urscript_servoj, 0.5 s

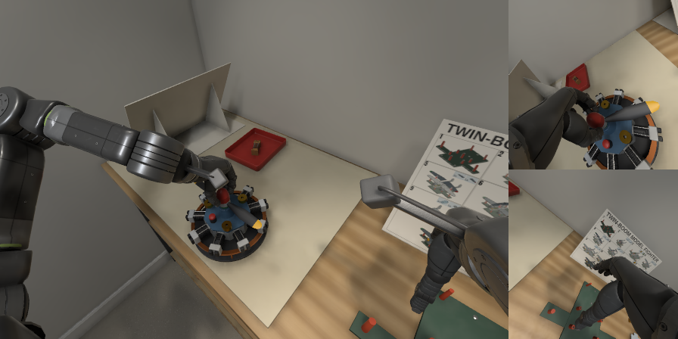R joints 114 49 -67 103 -103 98 -131, 528 -231 1074, 0 0 -100, 100 0 0, 96, tips 15 -12 123, 21 106 124, 4 106 125, -13 107 122, -28 104 102. L joints 139 43 -110 121 81 -82 90, 478 161 984, 0 -1 -100, -97 -24 0, 29, tips 15 -24 124, 24 -69 125, 6 -68 126, -10 -41 66, -21 -39 60. Torso joints 179. Base. Camera 282 -162 1398, 51 53 -68, 67 -74 -8
servoj([1.9820, 0.8629, -1.1616, 1.7905, -1.8041, 1.7172, -2.2843]) # right
rq_move(0) # right
set_thumb([0.015, -0.012, 0.123]) # right
set_index([0.021, 0.106, 0.124]) # right
set_middle([0.004, 0.106, 0.125]) # right
set_ring([-0.013, 0.107, 0.122]) # right
set_little([-0.028, 0.104, 0.102]) # right
servoj([2.4326, 0.7454, -1.9190, 2.1093, 1.4209, -1.4235, 1.5790]) # left
rq_move(177) # left
set_thumb([0.015, -0.024, 0.124]) # left
set_index([0.024, -0.069, 0.125]) # left
set_middle([0.006, -0.068, 0.126]) # left
set_ring([-0.010, -0.041, 0.066]) # left
set_little([-0.021, -0.039, 0.060]) # left
set_torso([0.179])
set_base([0.000, 0.000, 0.0000])

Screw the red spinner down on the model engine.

servoj([1.9807, 0.8650, -1.1615, 1.7941, -1.8038, 1.7164, -2.2825]) # right
servoj([2.4325, 0.7397, -1.9188, 2.1058, 1.4257, -1.4278, 1.5787]) # left
rq_move(225) # left
set_thumb([0.015, -0.029, 0.123]) # left
set_index([0.024, -0.064, 0.125]) # left
set_middle([0.006, -0.063, 0.124]) # left
set_ring([-0.010, -0.041, 0.065]) # left
set_little([-0.021, -0.039, 0.059]) # left
set_base([0.000, 0.000, 0.0001])
